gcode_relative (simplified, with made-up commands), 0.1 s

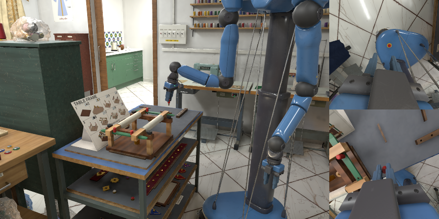R 284 -502 990, 5 -24 -97, -97 -23 0, 15. L 175 212 678, 0 0 -100, 0 -100 0, 38. Base. Camera 1280 782 1436, -57 -76 -30, -80 60 0

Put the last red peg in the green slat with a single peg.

T1 G91 G1 X20.5 Y12.6 Z9.4 A-0.3 B-0.4 C3.5 S0.5
